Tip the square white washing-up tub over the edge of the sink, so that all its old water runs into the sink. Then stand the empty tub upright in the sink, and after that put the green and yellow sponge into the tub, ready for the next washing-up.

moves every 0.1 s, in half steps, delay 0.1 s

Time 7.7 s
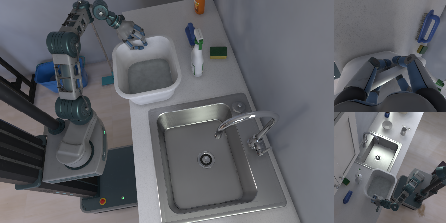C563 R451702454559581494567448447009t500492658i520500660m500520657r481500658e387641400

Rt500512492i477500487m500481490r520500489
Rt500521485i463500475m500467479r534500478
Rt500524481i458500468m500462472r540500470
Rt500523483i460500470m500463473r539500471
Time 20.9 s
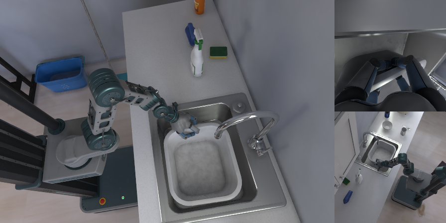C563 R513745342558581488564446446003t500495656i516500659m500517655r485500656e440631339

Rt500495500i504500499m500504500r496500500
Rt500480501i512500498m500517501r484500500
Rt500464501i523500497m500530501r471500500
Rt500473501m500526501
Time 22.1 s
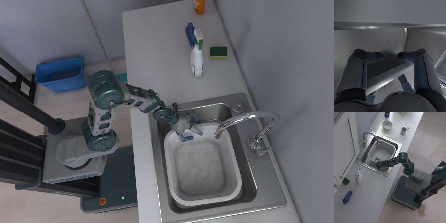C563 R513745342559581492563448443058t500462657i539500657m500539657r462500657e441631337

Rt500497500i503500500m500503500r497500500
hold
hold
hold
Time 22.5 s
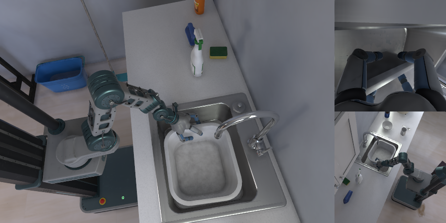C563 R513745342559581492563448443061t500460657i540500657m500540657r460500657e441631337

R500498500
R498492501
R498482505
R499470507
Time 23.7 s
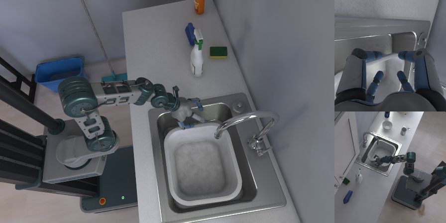C563 R516716350557582502563458435063t500459657i542500657m500541657r459500657e422624327

R537458549537504505500t500504500i495500500m500495500r504500500
R539470555537504505500
R542478556540506506500t500504500
R542480556542506506500i496500499m500496499r503500499
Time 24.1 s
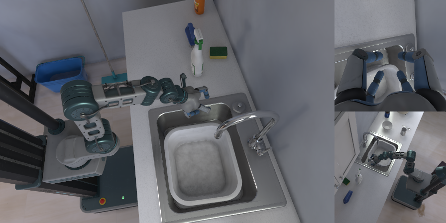C563 R523706361553582522562479425058t500462657i539500657m500538657r461500657e426624325

R541480558542504506500t500509497i487500496m500487496r513500496
R541480558541504504500t500502499i496500499m500496499r503500499
R543486562540506506500t500507498i490500497m500490497r510500498
R545492568540506506500t500495502i507500503m500507503r494500503
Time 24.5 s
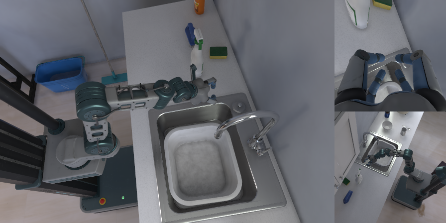C563 R531702374551575542559505420042t500468655i530500655m500530655r469500655e435627324

R550500574542504506500t500496502i507500502m500507502
R553508581541504504500
R554516588541506504500
R554522594541506504500
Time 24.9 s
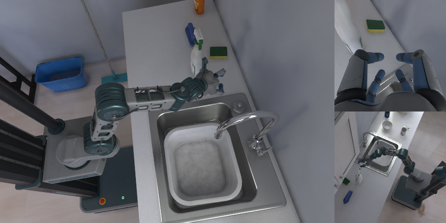C563 R542701389550563560555530422052t500464657i535500657m500535657r465500657e448633327

R554524594539506505500
R552524593537506505500
R545520592532504503500
R538516591527504501500
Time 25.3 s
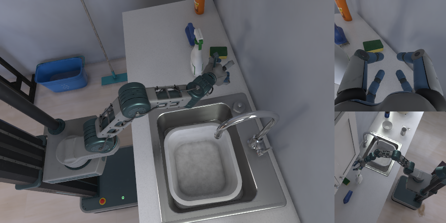C563 R554705412550546574550554432053t500464658i537500657m500536657r464500658e464651338

R530512587522504501500
R523508586518502501500
R518506580513502501500
R514506566509502500500
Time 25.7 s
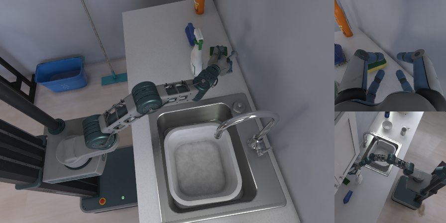C563 R559707428550537578548563439053t500464658i537500657m500536657r464500658e468661345

R512504552506502499500
R507502536506502499500
R504502520
hold
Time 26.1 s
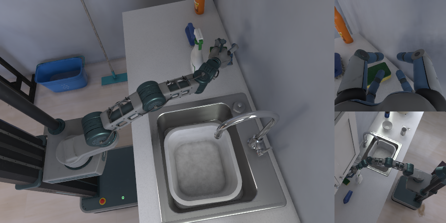C563 R562707439551533579547566442053t500464658i537500657m500536657r464500658e470671352

R501500502
hold
hold
R502506504
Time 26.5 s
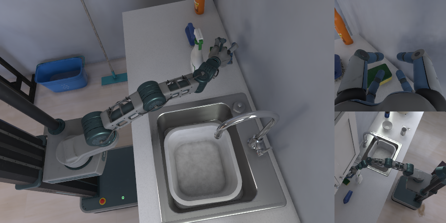C563 R562708441551533580547567442053t500464658i537500657m500536657r464500658e470672353

R502512505
R505520511
R506524513
R503528512
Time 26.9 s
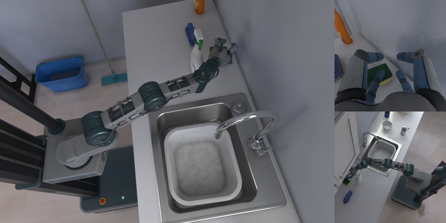C563 R562710442551533580547567442053t500464658i537500657m500536657r464500658e470675354

R501524508
R501516502
R503510492
R502506479498500501500
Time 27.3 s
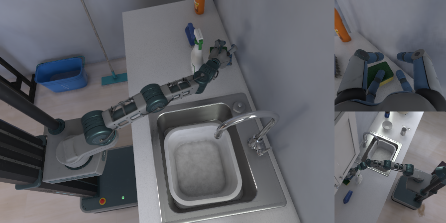C563 R563715444551533580547567442053t500464658i537500657m500536657r464500658e471681356

R502504469496500502500
R502502460495500504500r499500500
R501502454493500505500r498500500
R501500447493500505500
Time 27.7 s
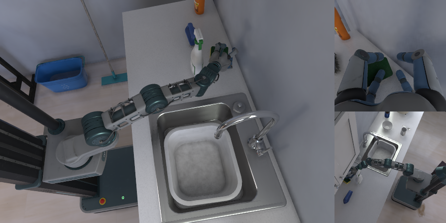C563 R563715437551535579546566441053t500464658i537500657m500536657r466500657e472675351

R497500444492500506500r497500500
R498498440490500507500
R495498439488500507500r499500500
R495498439490500507500r501500500
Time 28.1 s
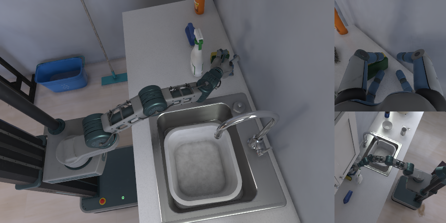C563 R563716426549541577543565437053t500464658i537500657m500536657r463500657e472668345

R493500440490498507500
R495500439490500507500
R494498437490500507500
R489498439490498507500
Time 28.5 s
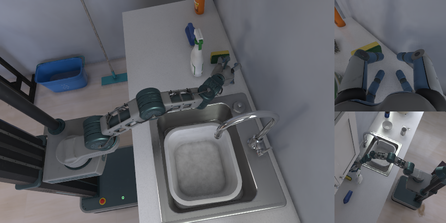C563 R562716413548549573540562432053t500464658i537500657m500536657r464500657e471662338

R485500441490500507500
R478500444492500506500
R472500447492500506500
R467500451492500506500
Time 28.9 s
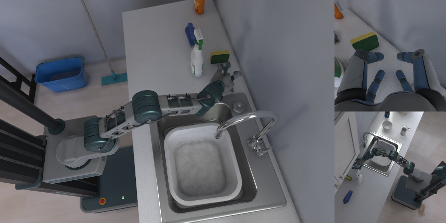C563 R558716399545556569538558428053t500464658i537500657m500536657r464500657e467653330

R467500460492500506500
R473500473
R481500482495498504500
R490502491
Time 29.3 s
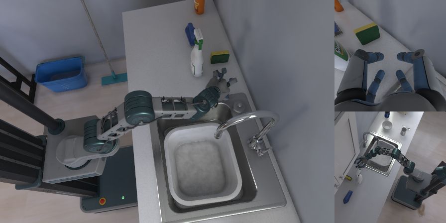C563 R552716392544560567536556426053t500464658i537500657m500536657r464500657e464648328

R497500499498500501500
hold
hold
hold
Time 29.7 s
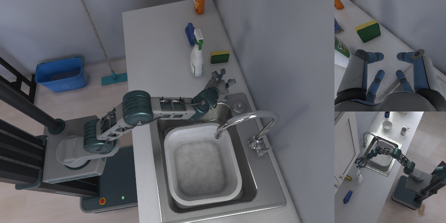C563 R551716391543562566536556425053t500464658i537500657m500536657r464500657e463647327

R500496500502500499500t500488500i512500500m500512500r488500500
R499490503t500476500i524500500m500524500r476500500
R501484506504498498500t500466500i534500500m500534500r465500500
R500478511505498498500t500463500i538500500m500539500r461500500
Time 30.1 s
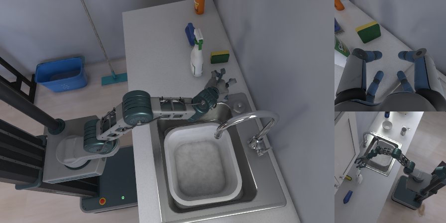C563 R551715391543561567536556425073t500453658i546500658m500546658r455500658e463646327

R502472514507498497500t500466500i537500500m500538500r462500500
R501468522508496494500
R501468528510496493500t500488499i514500499r486500499
R501472532513496494500m500504499
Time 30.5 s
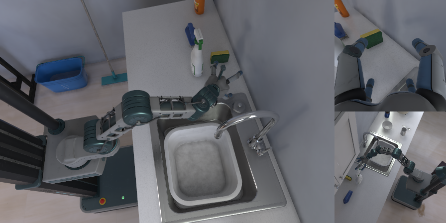C563 R551709395543556571540559429160t500409658i591500658m500592658r409500658e463646328

R503476536515496494500
R504480540514494492500
R503482542514494492500
R502482540516494491500
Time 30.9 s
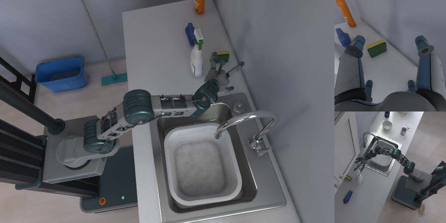C563 R552704402543548577544563436160t500406658i593500658m500593658r406500658e464648329

R502482540516494493500
R504484540516496493500
R503482542516496491500
R503482542516494491500
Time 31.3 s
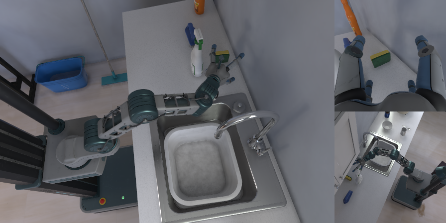C563 R552700411542537583550567445160t500406658i593500658m500593657r406500658e467652332

R503482542516494491500
R503484542516494491500
R501482543516494491500
R504484538515496494500
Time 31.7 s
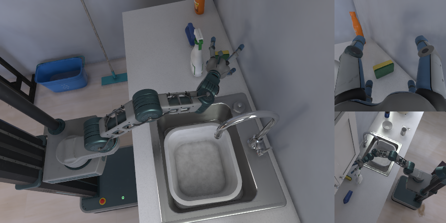C563 R553696420541525588557569455160t500406658i593500658m500593657r406500658e469658335

R505486531513496494500
R503490527511496495500
R502492519507498497500
R500494511505500496500
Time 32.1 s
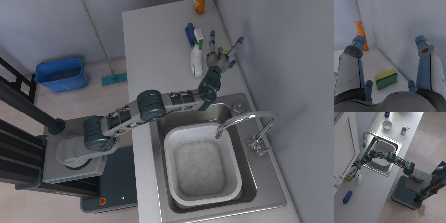C563 R553693427538515591561570463160t500406658i593500658m500593657r406500658e472664338

R500496504
hold
hold
hold
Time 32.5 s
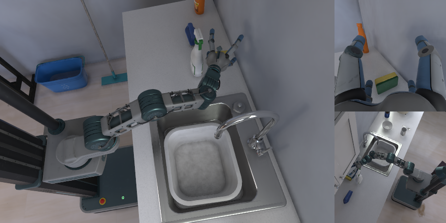C563 R554692429539512591562570464160t500406658i593500658m500593657r406500658e472665339

R502506504
R500512511
R501522522
R502530530
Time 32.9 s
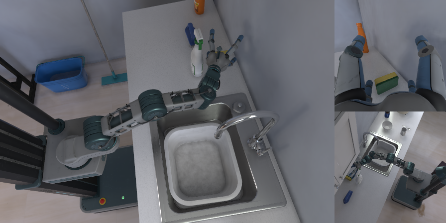C563 R554693430539512591562570464160t500406658i593500658m500593657r406500658e472666340

R502536534
R502536534500502500500
R503534527
R503532523
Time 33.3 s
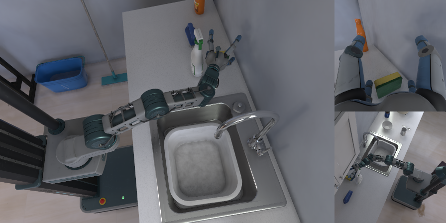C563 R554700437539512591562570464160t500406658i593500658m500593657r406500658e473673344

R505528517
R506524515
R505518511
R501512508
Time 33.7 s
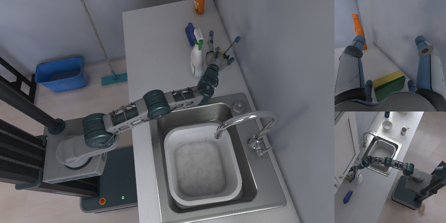C563 R555707441539512591562570464160t500406658i593500658m500593657r406500658e474682348

hold
hold
R500500500
Rt500506500i494500500m500494500r506500500
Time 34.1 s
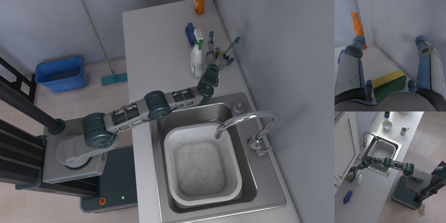C563 R555708442539512591562570464160t500406658i593500658m500593657r406500658e474683348

Rt500512500i488500500m500488500r512500500
Rt500511500m500488500
Rt500511499i489500499m500489499r511500499
Rt500511500i489500500m500489500r511500500
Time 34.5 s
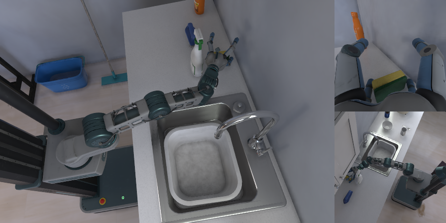C563 R555708442539512591562570464148t500417658i584500658m500584658r416500658e474683348

Rt500511500i489500500m500488500r511500500
Rt500512500i488500500m500488500r512500500
Rt500511500i489500500m500488500r512500500
Rt500504500i490500500m500490500r511500500
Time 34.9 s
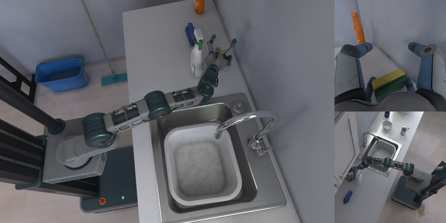C563 R555708442539512591562570464123t500430658i571500658m500572657r427500658e474683348

Rt500504500i495500500m500495500r505500500
Ri497500500m500495500r505500500
Ri497500500
Rt500508500i488500500m500487500r513500500
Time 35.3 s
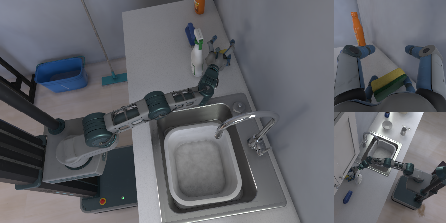C563 R555708442539512591562570464110t500437658i563500658m500566657r434500657e474683348

Rt500502500i497500500m500496500r504500500
Rt500509499i488500499m500486500r514500500
Rt500497500i506500500m500501500r499500500
R500498500t500496500i506500500m500501500
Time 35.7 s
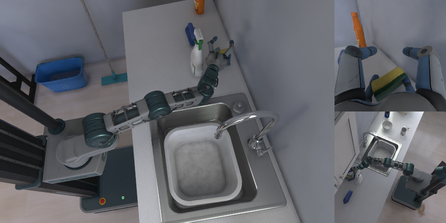C563 R555708442539512591562570464097t500444657i554500657m500560658r441500657e474683348

R499494498r496500500
R498486496
R499476492m500498500
R500466485m500497500
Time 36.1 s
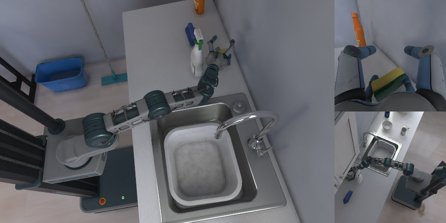C563 R555706441539512591562570464107t500438658i561500658m500564658r436500657e474680348

R501460473r502500500
R503458462m500496500r503500500
R505460452
R503466453m500495500r504500500
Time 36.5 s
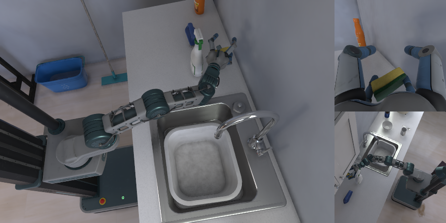C563 R555699436540512591562570464107t500438658i562500658m500564658r436500657e473674345

R502474464
R501484478m500495500
R500492489r504500501
Rm500495500
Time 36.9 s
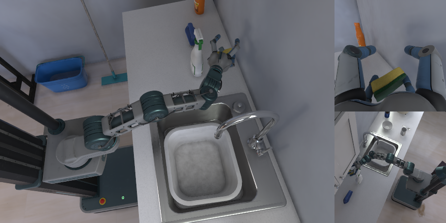C563 R556693429540512591562570464105t500438658i562500658m500563658r437500657e473668339

Rr504500501
Rr504500500
Rm500496499
R500500496
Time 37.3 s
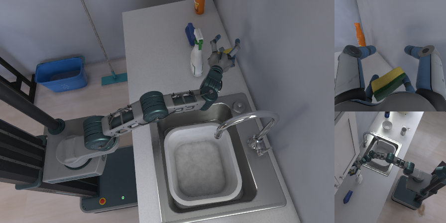C563 R556693428539512591562570464104t500438657i562500658m500562658r438500658e473668339

R497498488498502501500
R495496474497502503500m500497500
R492492458493504503500
R490492439489508505500
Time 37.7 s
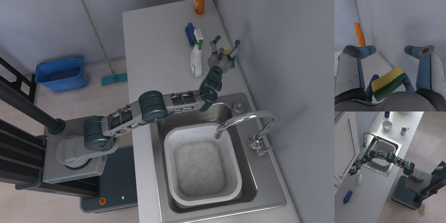C563 R555693425540513591561570463104t500438657i562500658m500561657r439500658e472665337

R482490425486510508500m500497500
R480490415484512509500
R478492409481514511500
R477496408480518513500
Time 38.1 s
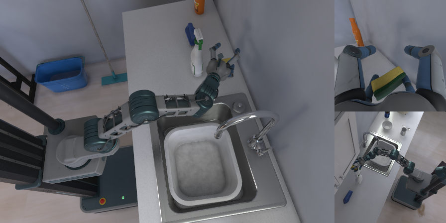C563 R553691410546523586554569452104t500438658i562500658m500561657r439500658e466650330

R474498406480520513500m500498501r502500500
R474502406480520515500
R473504409480522515500e435450472
R472506412481526517500r502500499
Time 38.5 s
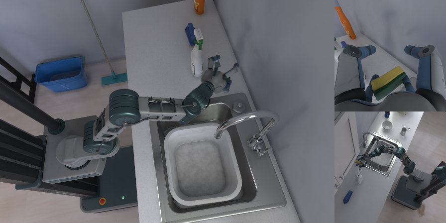C563 R548691390554539575541566436105t500438657i562500658m500562658r439500658e453637323

R469510415483530516500
R467514420486532517500
R466516423486532517500m500496499r501500500
R465518421488532516500
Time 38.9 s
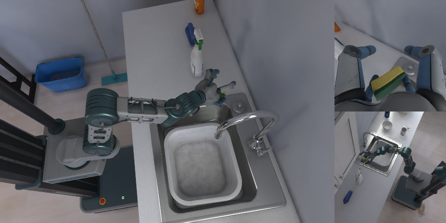C563 R540694370563554555516561422105t500438657i562500658m500562658r439500657e436627320

R466518423488534516500
R467520425488534518500
R467524425488532518500r502500501
R465528421489530516500
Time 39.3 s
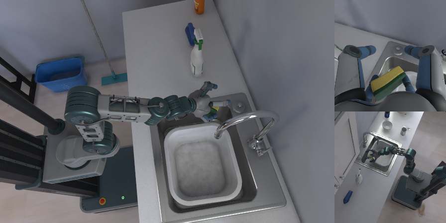C563 R533699353567566535490554417104t500438657i562500658m500561657r438500657e425624321

R465532421493526514500r503500501
R465538426495522513500m500498500
R465546426495520513500
R469554430496516511500
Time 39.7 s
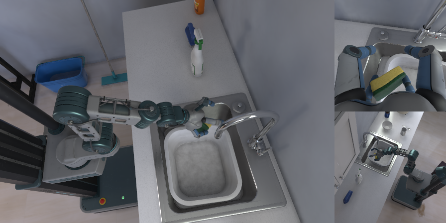C563 R526705338565573521472549418104t500438657i562500658m500561657r437500658e421623320

R474560437497514508500r504500500
R484566444497512508500
R492572453498508505500
R498580461499506503500
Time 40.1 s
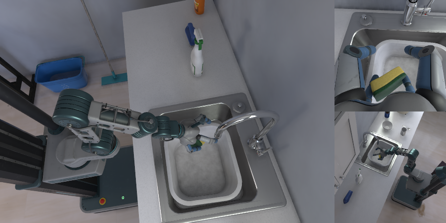C563 R521718324562577513460545420104t500438657i562500658m500562657r438500658e423624317

R503582466499506503500
R504580470
R506576473500504500500
R506568478
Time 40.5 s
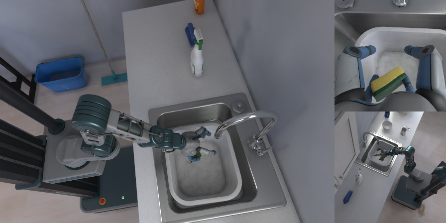C563 R521735317561579510456544421104t500438657i562500658m500562657r438500658e437627313

R506558484500502500500
R509548490
R510540493
R509532496
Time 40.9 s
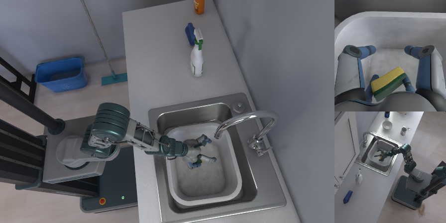C563 R523748313561579509455544422104t500438657i562500658m500562657r438500658e449633309

R506526499m500498501
R506518499
R503512501
R503506501r503500499
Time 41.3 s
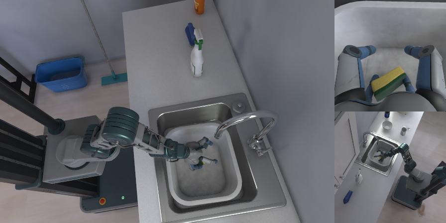C563 R525754313561579509455544422105t500438657i562500658m500563658r438500658e454637308

Rm500496500
R500500500r502500499
Rm500496499
hold
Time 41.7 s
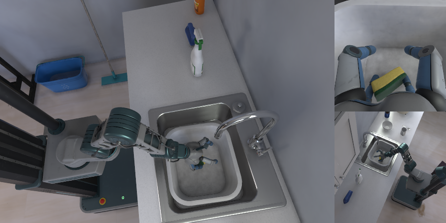C563 R525754313561579509455544422105t500438657i562500658m500563658r439500657e455638308

Rr502500501
Rt500494500i506500500m500503500r495500501
R502500499t500482500i518500500m500517500r481500501
R503498501t500471500i529500500m500533499r466500499
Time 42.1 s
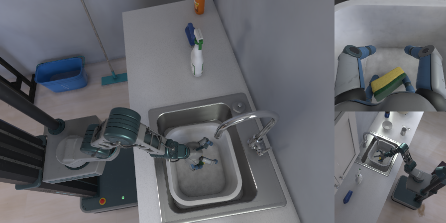C563 R525754313561578509455544422106t500437658i562500658m500562657r437500657e455638308

R504498500t500475500i527500500m500536497r464500496
R504498500i517500499r474500494
R503498501m500506499r495500499
R503498501m500495501r506500502
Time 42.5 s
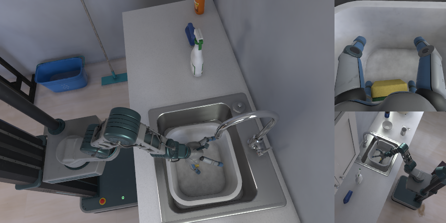C563 R526754313561578509455544422160t500407658i593500658m500601655r398500654e455638308

R503498501m500493502r508500503
R504500500
R504498500
hold
